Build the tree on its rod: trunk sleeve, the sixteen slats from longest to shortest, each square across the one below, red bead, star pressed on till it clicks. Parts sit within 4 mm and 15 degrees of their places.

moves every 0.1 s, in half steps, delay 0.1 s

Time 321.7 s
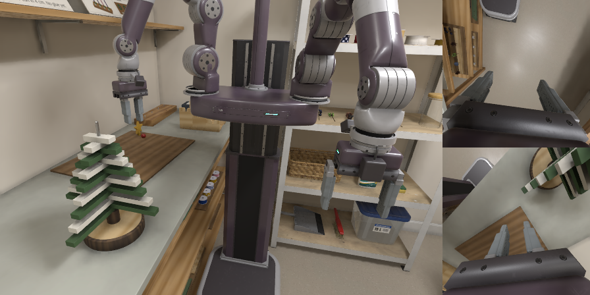C523 R428565456501600499433500426032e460448473 L565574353500600500598500480094e569468403

R473538613502524502500
R473538611504524502500
R473538611504524502500
R473538611504524500500
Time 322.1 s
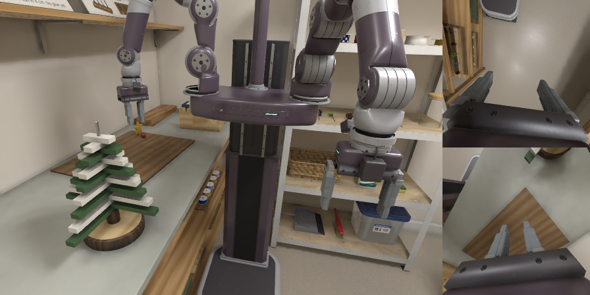C523 R422573478501600498421500438032e451452481 L565574353500600500598500480094e569468403

R473538611502524500500
R473538609502524502500
R475538610504526502500
R475538612504526502500
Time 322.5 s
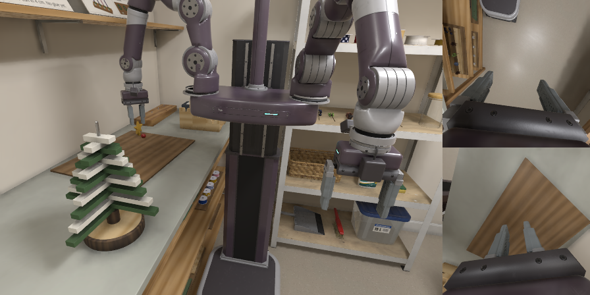C523 R416581499501600498412500453032e442459494 L565574353500600500598500480094e569469403

R475536610504524500500
R475536609504524500500
R473538609502524500500
R473538609502524502500
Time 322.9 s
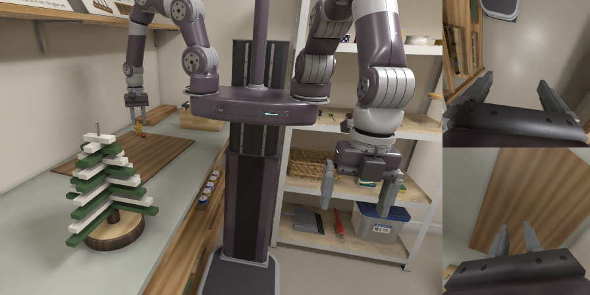C523 R410589521501600499405501469032e436468508 L565574353500600500598500480094e569469403

R475538609502524502500
R475538609502524502500
R477536606502524502500
R475536607504524500500
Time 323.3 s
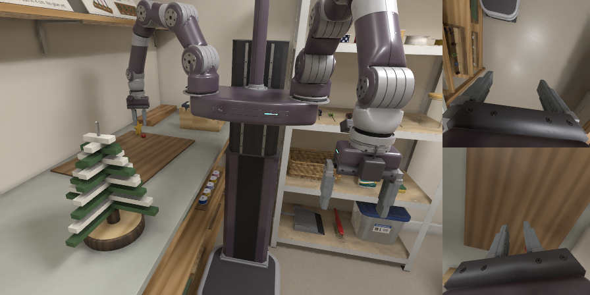C523 R404597543501600498401500485032e432480522 L565573353500600500598500480094e569469403

R475538607504522500500
R476536600502518502500
R478534594502516502500
R481528582502514502500
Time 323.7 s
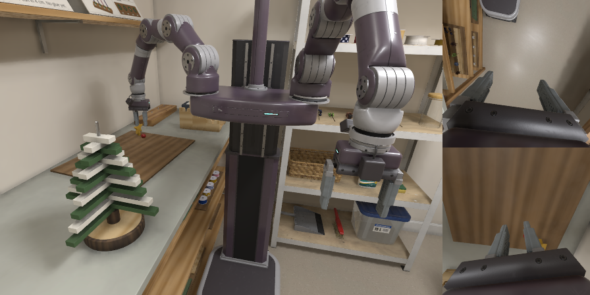C523 R398605564501600498400501501032e430495534 L565573353500600500598500480094e569469403

R486524569502510502500
R489518555502506502500
R493514541
R494508527
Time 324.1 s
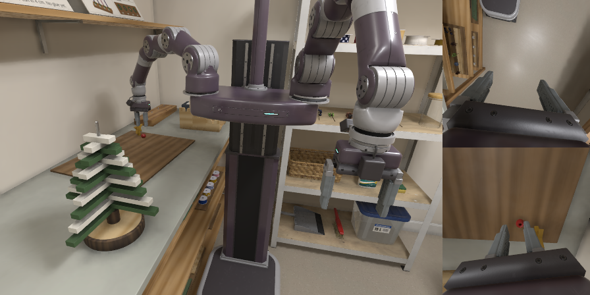C523 R394610579501600498400501508032e430509540 L565573353500600500598500480094e569469403

R497506516
hold
R502500502
hold
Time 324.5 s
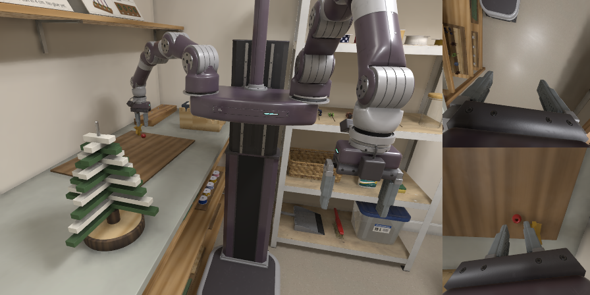C523 R393612583500600499400501509032e430514542 L565573353500600499598500480094e569469403

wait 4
R502498498
hold
R502496498
hold
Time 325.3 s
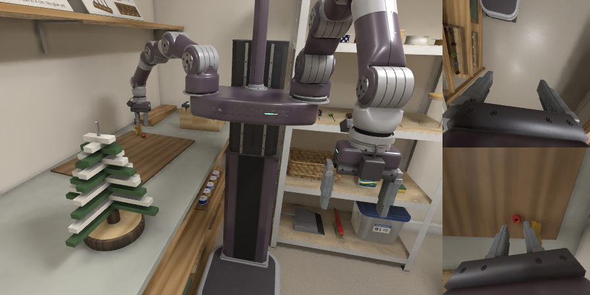C523 R393612583500600499400500509032e430513542 L565573353500600499598500480094e569469403

R502498498
R502502498
R502512500
R502528500
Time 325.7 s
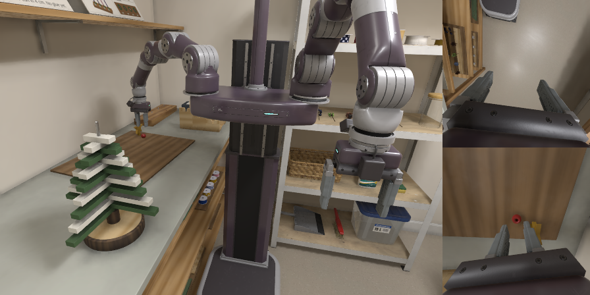C523 R393613583500600499400500509032e430513542 L565573353500600499598500480094e569469403

R502546500
R502556500e496552504 Le500502500
R502556500
R502544500
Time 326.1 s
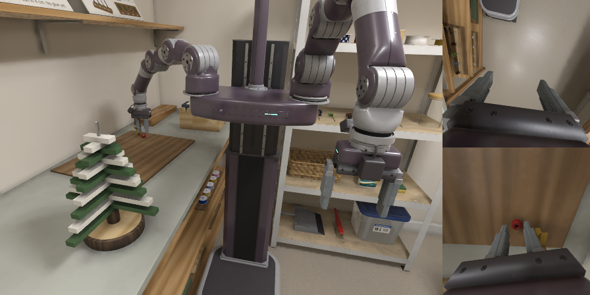C523 R393623583501600499400501509032e430522542 L565573353500600500598500480094e569469403

R502528500
R502516500
hold
hold
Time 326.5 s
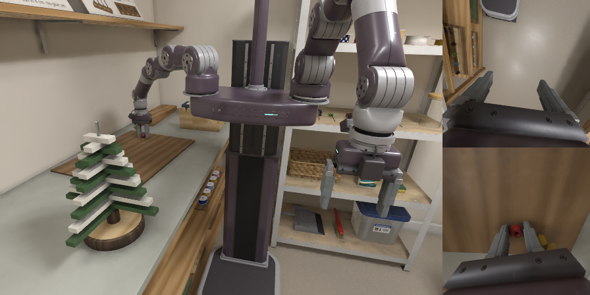C523 R393628583500600499400500509032e430529542 L565573353500600499598500480094e569469403

hold
R502500498500500500468
hold
R502498500
hold
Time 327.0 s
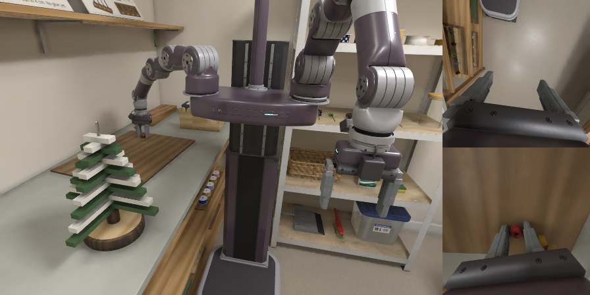C523 R393629583500600499400500509032e430530542 L565573353500600499598500480094e569469403

hold
hold
R502494498
R502476498
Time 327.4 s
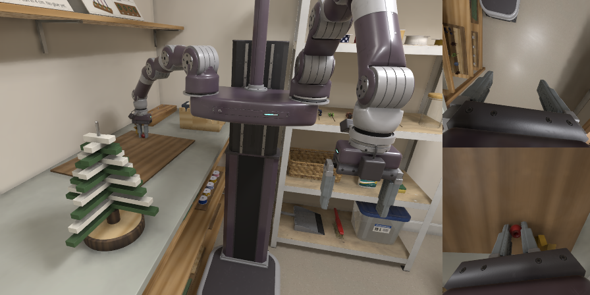C523 R393629583500600499400500509023e430530542 L565573353500600499598500480094e569469403

R502454496
R504432474
R509422443
R515426414
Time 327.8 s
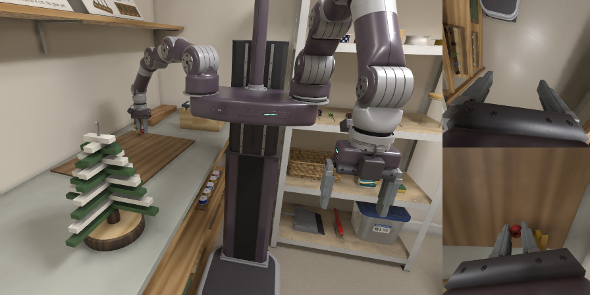C523 R394619580500600500400500509023e429519542 L565573353500600499598500480094e569469403

R517440398
R517448390
R517450392
R517450392
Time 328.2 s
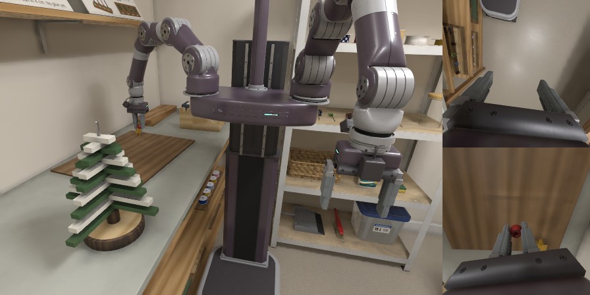C523 R397606559500600500400500509023e428495533 L565573353500600499598500480094e569469403

R517450392
R517448390
R519448390
R519450392
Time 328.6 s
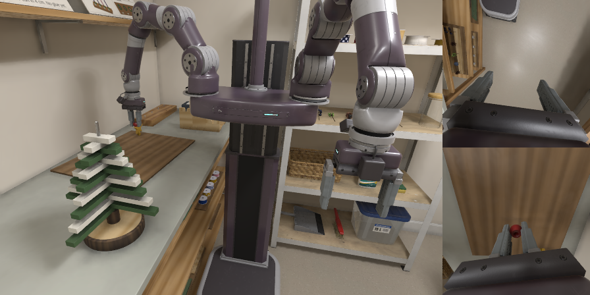C523 R400596537500600500400500509023e429480520 L565573353500600499598500480094e569469403

R517450392
R517450392
R517448390
R517450392
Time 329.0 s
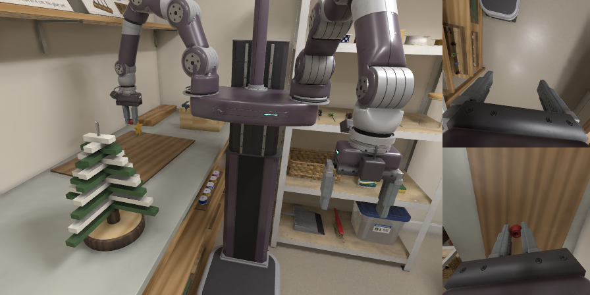C523 R404586515500600500400500509023e433467505 L565573353500600499598500480094e569469403

R517450394
R517450392
R517448392
R517448390
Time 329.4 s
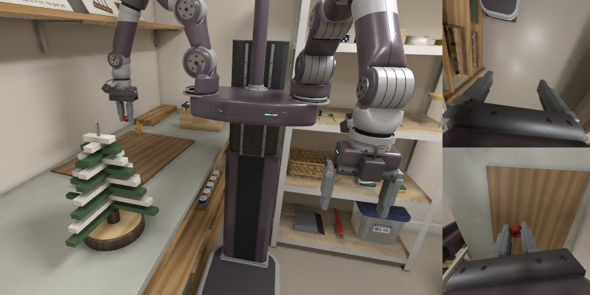C523 R407576493500600501400500509023e439458490 L565574353500600499598500480094e569469403

R517448390
R517448392
R517450394
R517448394
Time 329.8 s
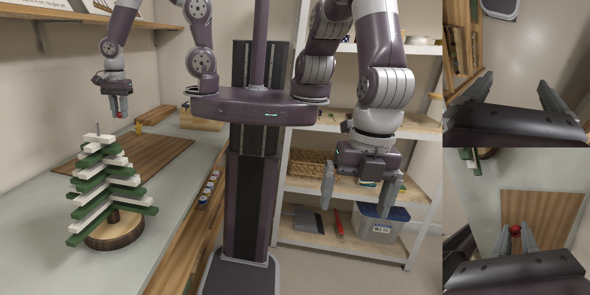C523 R411565471500600501400500509023e449451479 L565574353500600500598500480094e569469403

R519450394
R517448394
R517448392
R517450392
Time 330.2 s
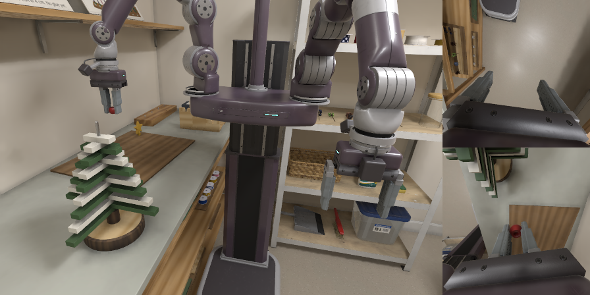C523 R414555449499600501400499509023e456447471 L565574353500600500598500480094e569469404

R517452392
R517456394
R517462398
R515470412
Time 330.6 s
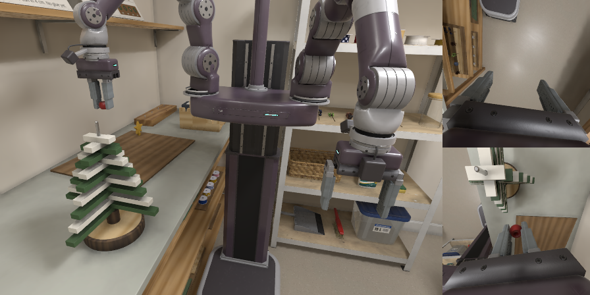C523 R417546427500600501400500509023e459446464 L565574353500600500598500480094e569469404

R512478425
R509486441
R508492453
R505496469
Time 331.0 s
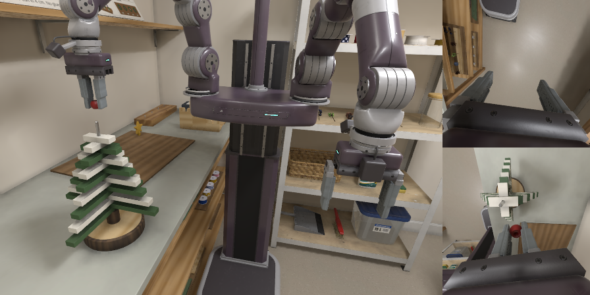C523 R420542412500600501400500509023e459448457 L565574353500600500598500480094e569468404

R502496482
R501498494
hold
hold
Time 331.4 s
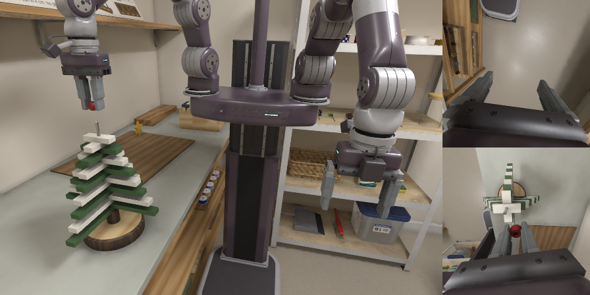C523 R420542408500600500400500509023e458449455 L565574353500600500598500480094e569468404

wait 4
R500498504
hold
hold
R502498504
hold
R502498500
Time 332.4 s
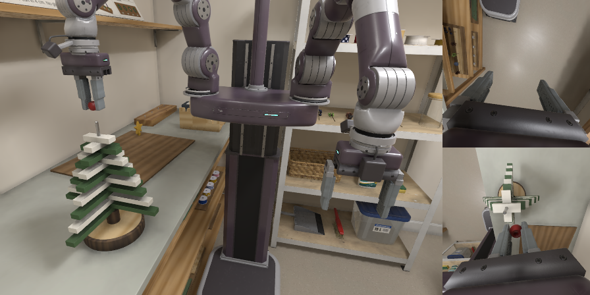C523 R420542409500600500400500509023e458449455 L565574353500600500598500480094e569468404

R507502487
R514506475
R519510466
R521512464
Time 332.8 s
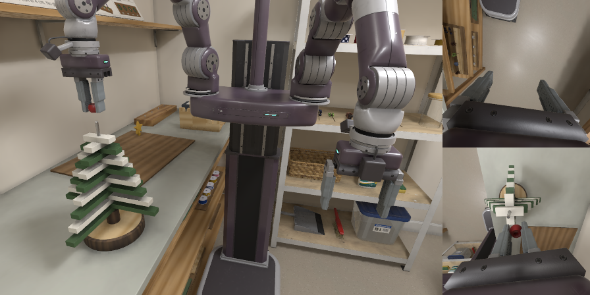C523 R422543405500600500400500509023e458450453 L565574353500600500598500480094e569468404

R516512475
R507510489
R502504500
hold
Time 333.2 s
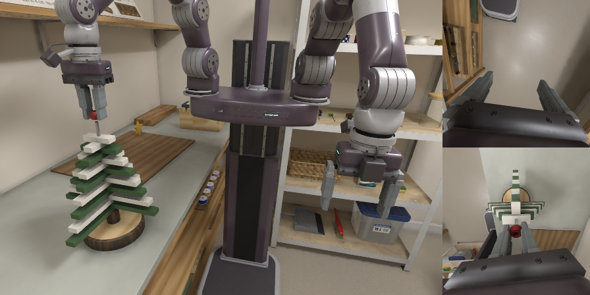C523 R424545400500600500400500509023e458452449 L565574353500600500598500480094e569468404

hold
hold
R502504502
R500510502
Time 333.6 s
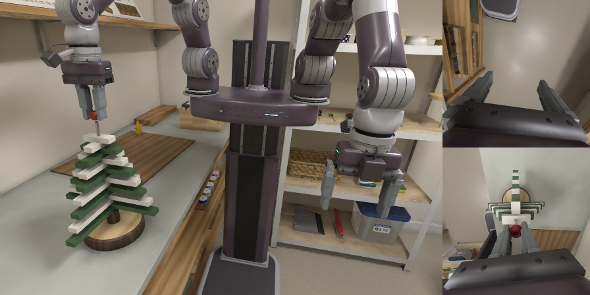C523 R424546400500600500400500509023e458452449 L565574353500600500598500480094e569468404

R500512502
R500510502
hold
hold
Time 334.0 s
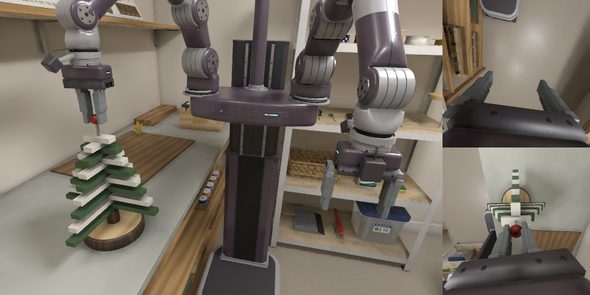C523 R424548400500600500400500509023e457453448 L565574353500600500598500480094e569468404

hold
R502510502
R502524502
R500532502
R500532502
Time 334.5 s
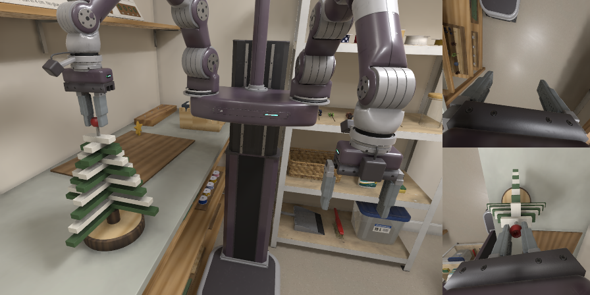C523 R424551400500600500400500509023e457454447 L565574353500600500598500480094e569468404

R500524504
R502514504500500502512
hold
hold
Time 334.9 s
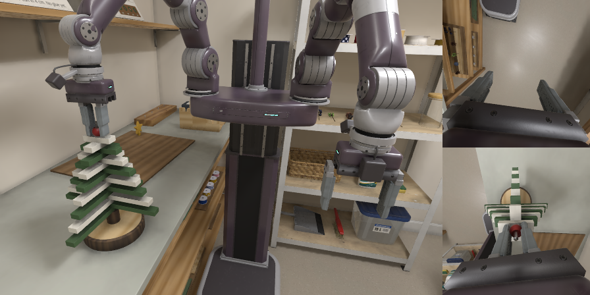C523 R424556400500600500400500509029e456456446 L565574353500600500598500480094e569468404

hold
R500496498
R499482488
R499466484
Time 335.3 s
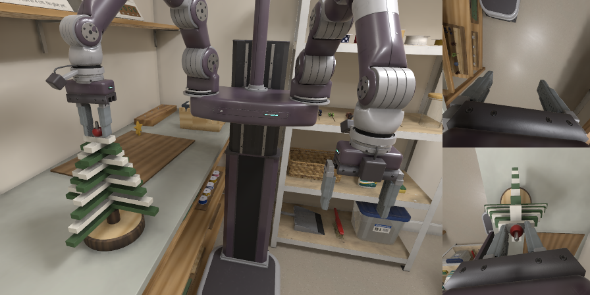C523 R424556400499600500400499509035e456456445 L565574353500600500598500480094e569468404

R502460518498502500500
R505464564
R510472599500502500500
R510482616502504498500
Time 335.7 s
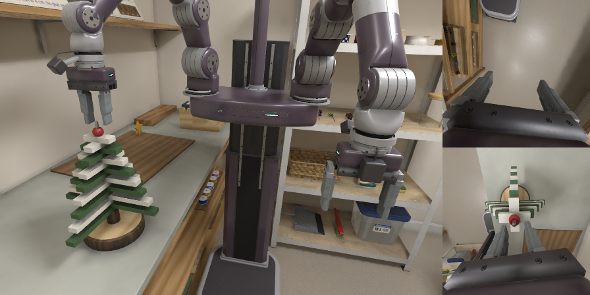C523 R424549406499600499400499509035e458452451 L565574352500600500598500480094e569468404

R502496620
R494506619502504500500
R488516615502504500500
R482522614502506500500
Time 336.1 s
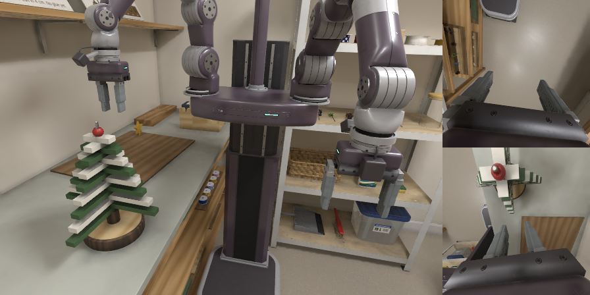C523 R424548430500600499401500512035e463446465 L565574353500600500598500480094e569469404

R476530616502506500500
R471534613502506502500
R469540611502506502500
R469540609502506500500
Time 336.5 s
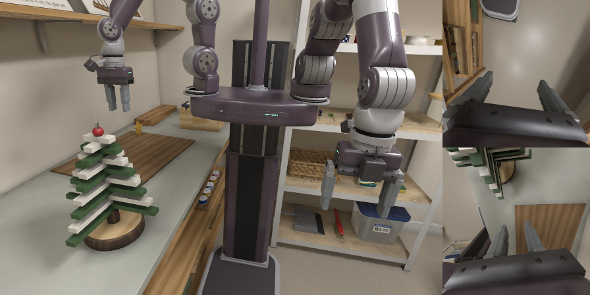C523 R419555453500600498401500516035e462445473 L565574353500600500598500480094e569469403

R467542609504506500500
R467542609504506502500
R467542609502506502500
R467540609502506502500
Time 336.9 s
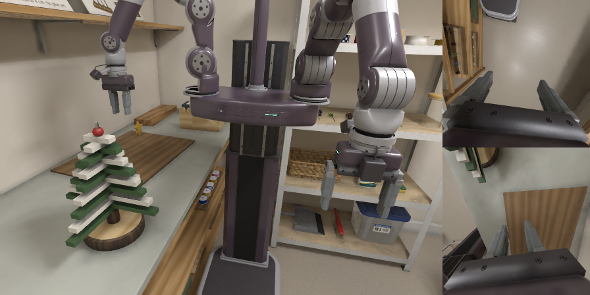C523 R412564474501600499402501521035e453449479 L565574353500600500598500480094e569469403

R467542609504506502500
R467542611504506502500
R467542611
R467542609502504502500
